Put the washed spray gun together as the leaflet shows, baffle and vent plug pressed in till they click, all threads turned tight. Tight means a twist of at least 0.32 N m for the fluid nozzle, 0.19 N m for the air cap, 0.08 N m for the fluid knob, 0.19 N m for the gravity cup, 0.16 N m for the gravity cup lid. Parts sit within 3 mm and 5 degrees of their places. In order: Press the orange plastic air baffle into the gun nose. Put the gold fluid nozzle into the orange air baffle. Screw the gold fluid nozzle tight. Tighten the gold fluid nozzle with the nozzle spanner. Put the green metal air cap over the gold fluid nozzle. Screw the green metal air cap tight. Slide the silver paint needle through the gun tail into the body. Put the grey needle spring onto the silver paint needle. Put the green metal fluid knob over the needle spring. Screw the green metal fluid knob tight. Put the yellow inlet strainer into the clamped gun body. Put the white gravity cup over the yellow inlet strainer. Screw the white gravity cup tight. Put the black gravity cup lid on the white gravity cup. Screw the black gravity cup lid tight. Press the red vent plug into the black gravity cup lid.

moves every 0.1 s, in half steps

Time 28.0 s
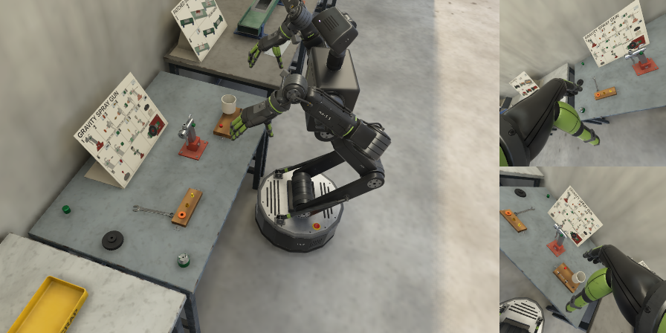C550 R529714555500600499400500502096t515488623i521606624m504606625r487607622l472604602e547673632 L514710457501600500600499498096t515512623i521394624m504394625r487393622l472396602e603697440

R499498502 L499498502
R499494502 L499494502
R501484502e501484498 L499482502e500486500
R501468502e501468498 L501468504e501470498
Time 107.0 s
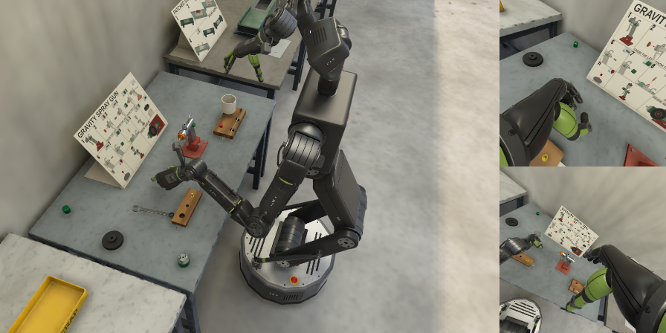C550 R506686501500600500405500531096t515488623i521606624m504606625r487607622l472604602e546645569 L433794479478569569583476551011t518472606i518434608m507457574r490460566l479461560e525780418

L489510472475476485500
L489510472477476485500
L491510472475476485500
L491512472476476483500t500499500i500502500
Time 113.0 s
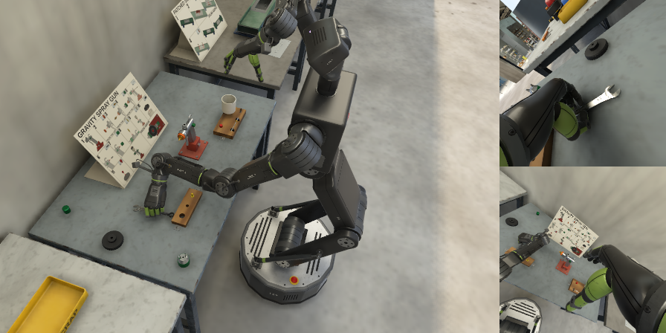C550 R506686501499600500405500531096t515488623i521606624m504606625r487607622l472604602e546645569 L423823451498599490518510598002t517467606i518442607m506457574r490460565l479461559e497764448

Lt501496499i501504499m500500497r500500497
Lt501496499i501505499m500500497r500500497l501500497
L502500501t501495498i501506498m500500497r500500497
Lt501494498i501506497m500500497r500500497l500500498
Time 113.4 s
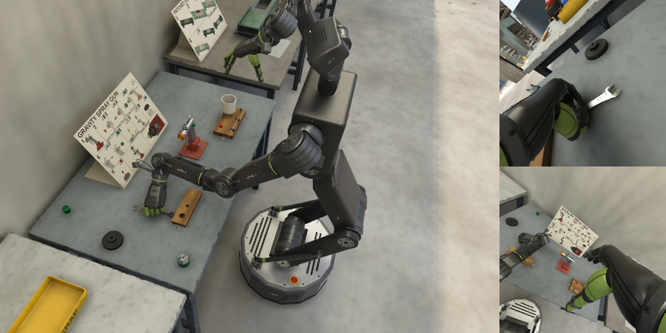C550 R506686501499600500405500531096t515488623i521606624m504606625r487607622l472604602e546645569 L423823451498599490518510598002t518466606i519442608m506457569r490460561l479461555e497764448

Li501507497m500500497r500500497l500500498
hold
Lm500500497r500499498l500499498
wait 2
L502498501m500499498r499499498l500499499
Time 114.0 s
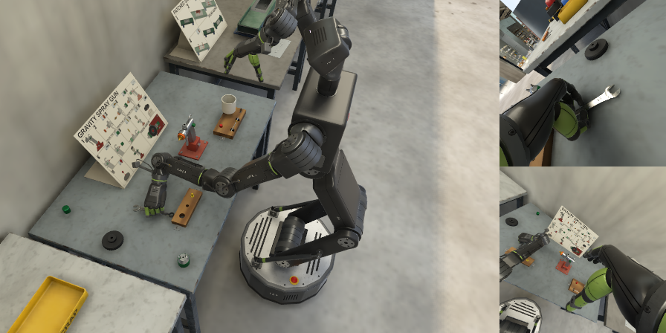C550 R506686501499600500405500531096t515488623i521606624m504606625r487607622l472604602e546645569 L423823451498599490518510598001t518466606i518442608m506457565r491459558l479460552e497764448

L502496501
L502488499
L502480499m500499499r500498499l500499499
L502474499500502500500
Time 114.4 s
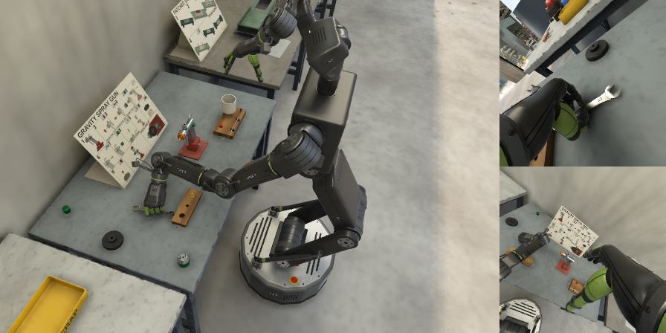C550 R506686501500600500405500531096t515488623i521606624m504606625r487607622l472604602e546645569 L423821451498599490518510598002t518466607i519443608m506455563r490458556l478459551e497764448

L504470501499506502500
L504470501498512506500
L506476502496518507500
L508482502495526511500
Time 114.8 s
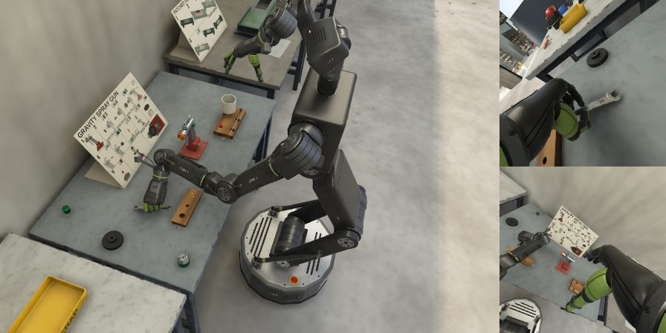C550 R506686501499600500405500531096t515488623i521606624m504606625r487607622l472604602e546645569 L423816451494599489526512596002t518466607i519443608m506455562r490457556l478458551e500768443

L508486502494532513500
L508488500494534515500
L508490502496534515500
L508490502496534515500
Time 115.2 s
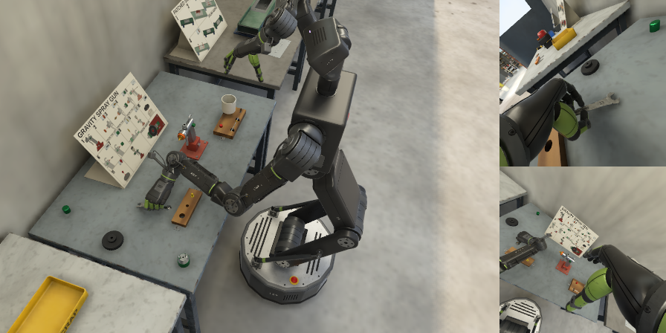C550 R506686501500600500405500531096t515488623i521606624m504606625r487607622l472604602e546645569 L424814452481597489547519586002t518466607i519443608m506455562r490457556l478458551e507774434

L508490502494534515500
L508490502494536515500
L508490502496536515500e526502441
L508490500496534515500e522498438
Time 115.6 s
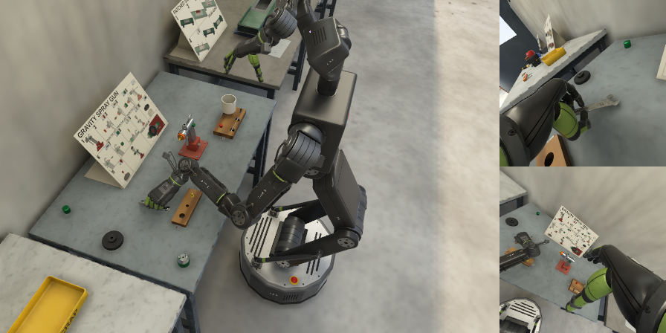C550 R506686501500600500405500531096t515488623i521606624m504606625r487607622l472604602e546645569 L424812452468594492565529570002t518467607i519443608m506455562r490457556l478458551e513776422

L508490500496534513500
L508490500494536513500
L508488502494536515500
L508490502496534515500
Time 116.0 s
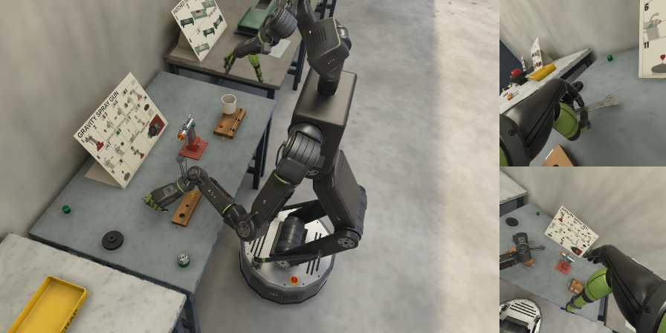C550 R506686501500600500405500531096t515488623i521606624m504606625r487607622l472604602e546645569 L425810452457590498578539549003t518467607i519443608m506455562r490457556l478458551e518774409

L506490500496534515500
L506490500496534515500t500493496
L508490500496534513500
L510488503499530510500
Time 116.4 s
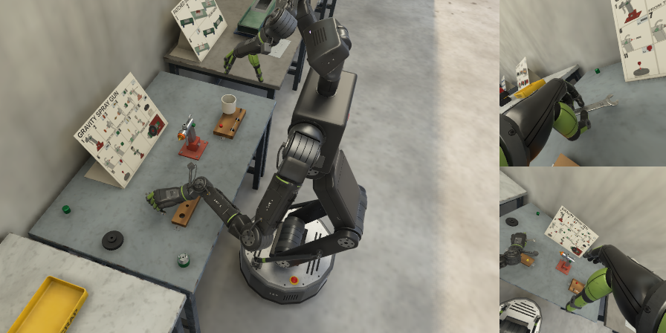C550 R506686501500600500405500531096t515488623i521606624m504606625r487607622l472604602e546645569 L426808453448585508583549527003t518467607i519443608m506455562r490457556l478458551e522770398

L511486505504524507500e505474462
L513484512511514499500
L516482515517504490500
L518480518524498482500
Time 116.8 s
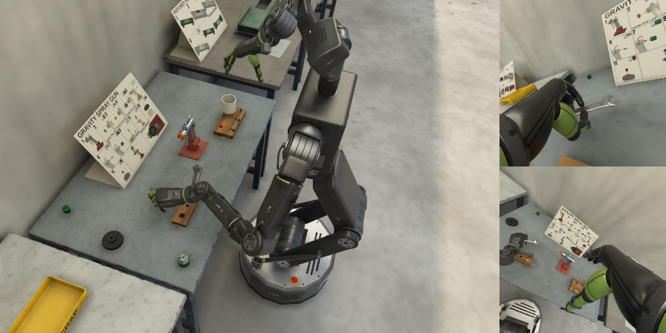C550 R506686501500600500405500531096t515488623i521606624m504606625r487607622l472604602e546645569 L428806455450584520586546521003t518467607i519443608m506455562r490457556l478458551e522766392

L522480519529494479500
L521480521529490477500
L521480521528490477500
L521480523528492477500
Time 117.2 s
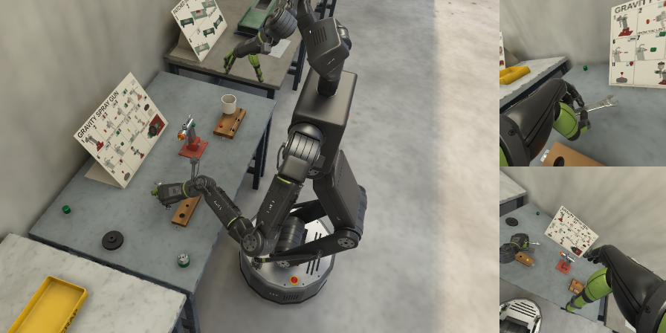C550 R506686501500600500405500531096t515488623i521606624m504606625r487607622l472604602e546645569 L433802460463586535590525535003t518467607i519443608m506455562r490457556l478458551e522765391

L523480521529490477500e493494496
L523480521529490477500
L523480521528492477500
L521482521528492477500
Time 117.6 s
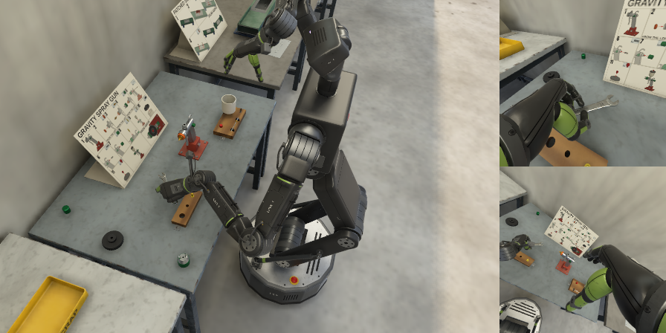C550 R506686501500600500405500531096t515488623i521606624m504606625r487607622l472604602e546645569 L438798465474582551590501544003t518467607i519443608m506455562r490457556l478458551e521764391

L521482521529490477500
L523482521529490477500
L523482521528492477500
L523484521528492477500
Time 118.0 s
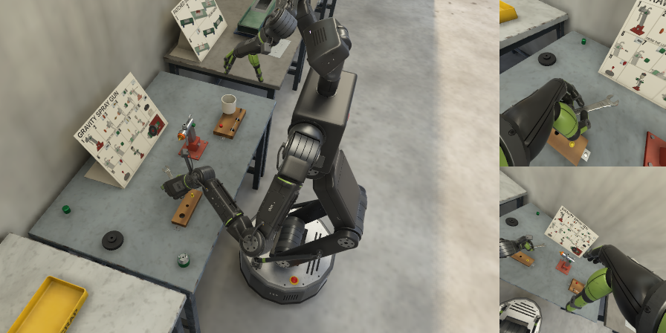C550 R506686501500600500405500531096t515488623i521606624m504606625r487607622l472604602e546645569 L443795470484573567584475548003t518467607i519443608m506455562r490457556l478458551e521765392

L523482521529490479500
L525484522529490477500e504502501
L525484522528492477500
L523482521528492477500
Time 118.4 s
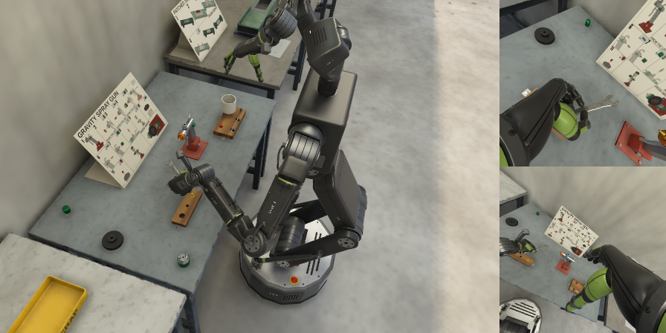C550 R506686501499600500405500531096t515488623i521606624m504606625r487607622l472604602e546645569 L448791475490559580574451546003t518467607i519443608m506455562r490457556l478458551e522766392

L524484524529492477500
L523484521529490477500
L525484522529490477500
L524484524528492477500
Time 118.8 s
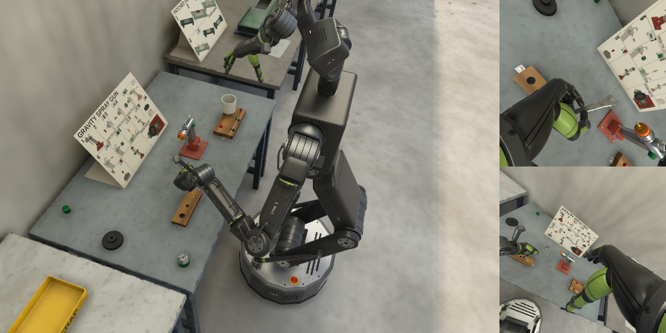C550 R506686501500600500405500531096t515488623i521606624m504606625r487607622l472604602e546645569 L453788480493542590560430538003t518467607i519443608m506455562r490457556l478458551e525769394

L524484524528492477500
L524486524529492477500
L525486522529490479500
L524486524529490479500
